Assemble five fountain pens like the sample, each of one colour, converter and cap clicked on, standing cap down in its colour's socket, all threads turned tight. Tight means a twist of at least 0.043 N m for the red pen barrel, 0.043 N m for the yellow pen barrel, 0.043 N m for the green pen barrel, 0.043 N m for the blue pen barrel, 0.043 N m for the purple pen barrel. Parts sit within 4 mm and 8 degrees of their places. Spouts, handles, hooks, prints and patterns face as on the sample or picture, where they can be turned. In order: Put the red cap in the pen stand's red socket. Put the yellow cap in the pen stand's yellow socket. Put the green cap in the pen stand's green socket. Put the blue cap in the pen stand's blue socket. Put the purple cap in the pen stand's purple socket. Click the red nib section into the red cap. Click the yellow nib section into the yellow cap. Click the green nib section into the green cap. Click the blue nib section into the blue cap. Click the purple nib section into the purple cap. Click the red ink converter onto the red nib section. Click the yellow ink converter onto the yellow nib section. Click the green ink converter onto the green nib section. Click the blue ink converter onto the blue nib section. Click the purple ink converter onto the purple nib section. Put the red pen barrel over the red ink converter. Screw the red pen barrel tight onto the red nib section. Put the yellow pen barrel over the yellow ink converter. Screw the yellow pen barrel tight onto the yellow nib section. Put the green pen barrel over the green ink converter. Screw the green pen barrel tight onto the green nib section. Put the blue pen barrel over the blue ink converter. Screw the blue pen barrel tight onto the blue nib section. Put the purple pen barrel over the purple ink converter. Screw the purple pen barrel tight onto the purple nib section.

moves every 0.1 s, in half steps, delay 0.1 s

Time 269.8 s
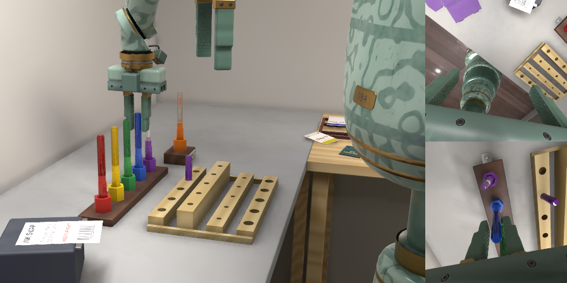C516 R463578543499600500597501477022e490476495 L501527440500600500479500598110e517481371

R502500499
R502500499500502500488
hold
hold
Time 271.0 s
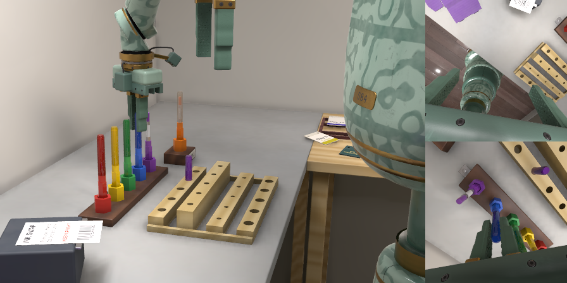C516 R463578543500600500562501422013e491479493 L501527440499600500479500598110e517481371

R502504499500610500500
R502504499500610500500e503516494
R502504499500610500500
R502506499498610501500
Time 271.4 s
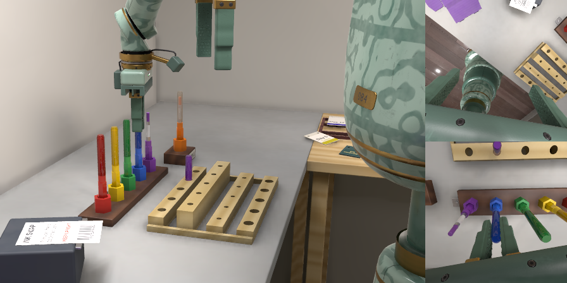C516 R463578543500600500485500401013e492483490 L501527440499600500479500598110e517481371

R499506498500610500500
R499508498500610500500
R499508498500610500500e504514495
R500508500498610501500
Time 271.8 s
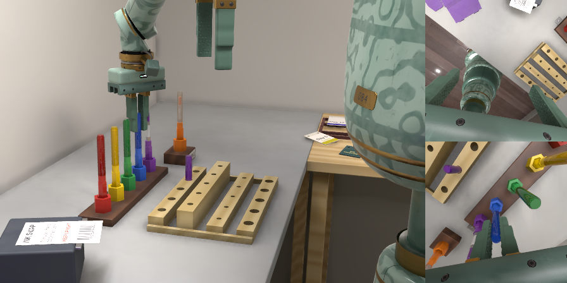C516 R463578543499600501413500451013e493487488 L502527440499600500479500598110e517481371

R500508500498610501500
R499508498500610500500
R499508498500610500500
R499508498500608500500e503512498
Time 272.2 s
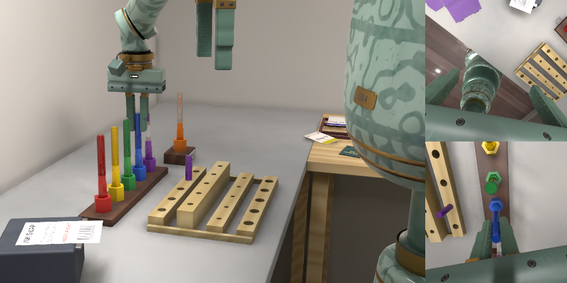C516 R463578543499600501405499530013e494490487 L501527440499600500479500598110e517481371

R500506500498608501500
R500506500498610501500
R500506500500610500500
R500506500500610500500
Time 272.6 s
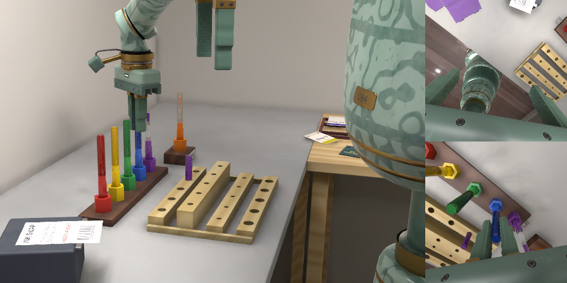C516 R463578543500600500456499590013e495492486 L501527440499600500479500598110e517481371

R500506500498610501500e503510501
R500506500498610501500
R500506500500610500500
R500506500500610500500e504510500
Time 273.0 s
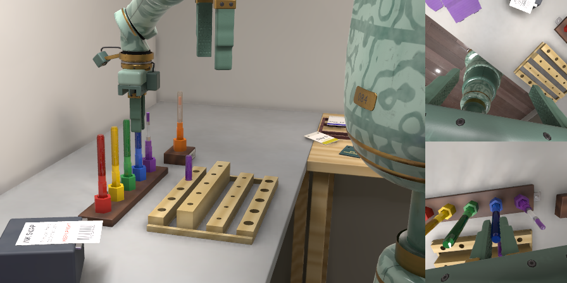C516 R463578543499600500525500597013e496494486 L501527440499600500479500598110e517481371

R500506500500610500500
R500506500498602501500
R502506499498588501500
R502504499500562500500
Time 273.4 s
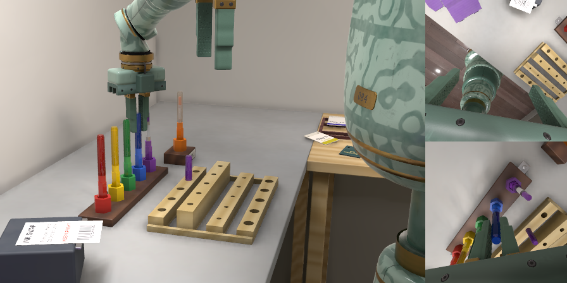C516 R463579543499600500585501552014e496496486 L501527440499600500479500598110e517481371

R500504500500528500500
hold
hold
hold
R500502500500486500500
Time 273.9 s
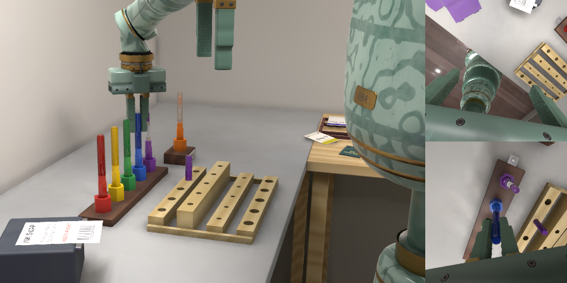C516 R463579543499600500594501535013e497497485 L501527440499600500479500598110e517481371

R500500500500474500500
R500500500500478500500
hold
hold
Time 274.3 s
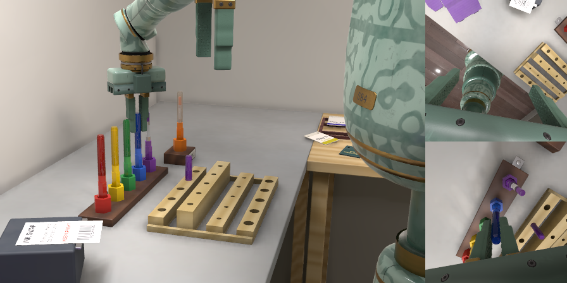C516 R463579543500600500589500546013e497497485 L501527440500600500479500598110e517481371

R502500499500500500515 L504500486
R502498499e496492500 L504500472
R502488499500496500500 L508498454
R500470500500486500500 L510498443
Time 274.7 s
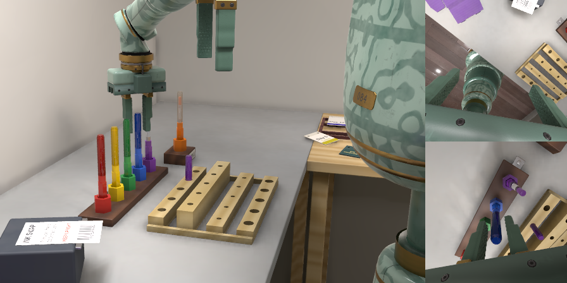C516 R463579543500600500589500546028e497496485 L502527438499600500479500598110e518481368

R500444500500458500500 L512500437
R506430499500428500500 L510500438
R533446490500414500500 L509500448e521504453
R563476481500412500500 L508500458e518506464
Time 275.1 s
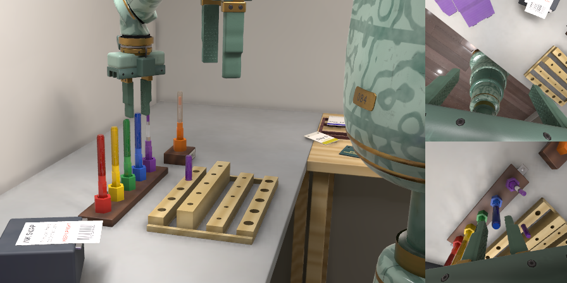C516 R464567543499600500565500576028e495486481 L504527423499600500479500598110e523481354

R581518476500410500500 L506500471e514504476
R584550474500410500500 L503498482
R583570475500410500500 L502500492
R575580477499410498500e519546484
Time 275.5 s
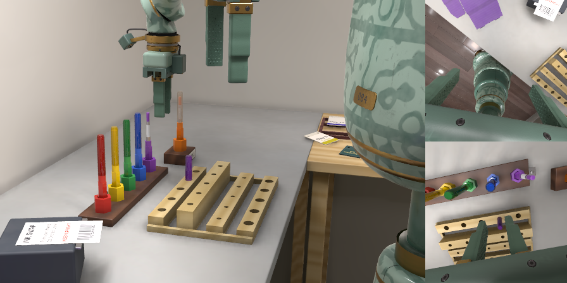C516 R481572538498600500505500600028e499488474 L505527418499600500479500598110e526481350

R549586485502410499500
R525586492500410500500
R510576497500410500500
R503562501500414500500
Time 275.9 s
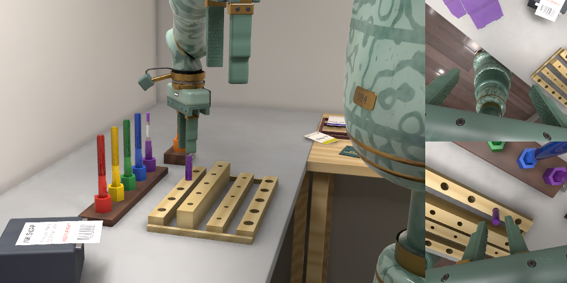C516 R490591535499600499442500581028e503501474 L505527418499600500479500598110e526481350

R500542500501430502500
R502526499501450502500
R502512499500472500500e502506503
R500504500
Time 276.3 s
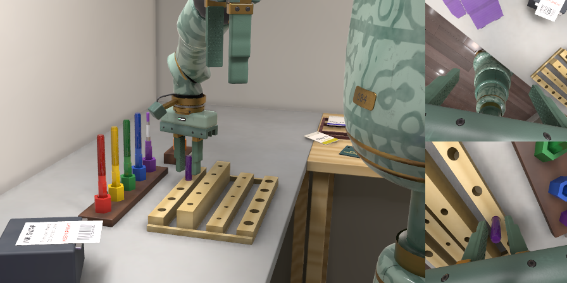C516 R490599535499600500413499549028e506507475 L505527418499600500479500598110e526481350

hold
hold
R503498501501500502482
hold
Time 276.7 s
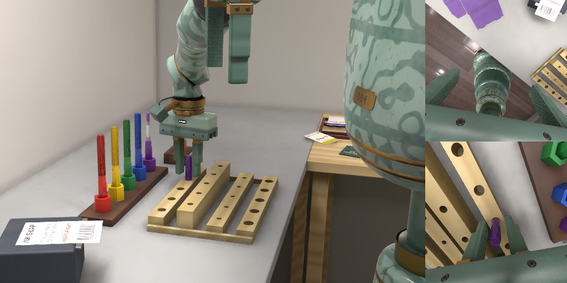C516 R490599535499600500411500545028e505507475 L505527418499600500479500598110e526481350

hold
R500500500500500500496
R500498500
R500492500500496500500
R500482500500486500500
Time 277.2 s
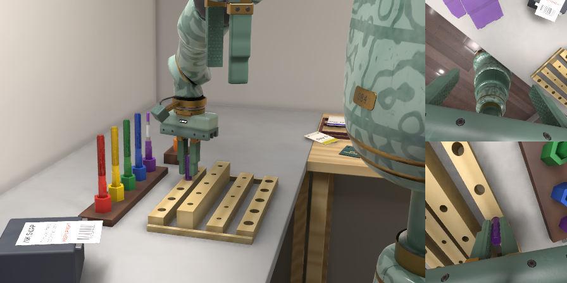C516 R490599535499600500411499545013e505507475 L505527418499600500479500598110e526481350

R502466499500448500500
R500452500500410500500
R492438507500392500500e489472490
R484430516500390500500e481464499
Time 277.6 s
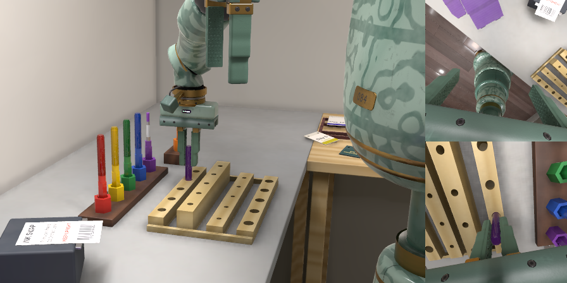C516 R490593535499600500400499510013e505504473 L505527418499600500479500598110e526481350

R475430529500388500500e478462513
R466432536500388500500e473462525
R462436541500388500500e471462533
R459440545502388499500e470462541
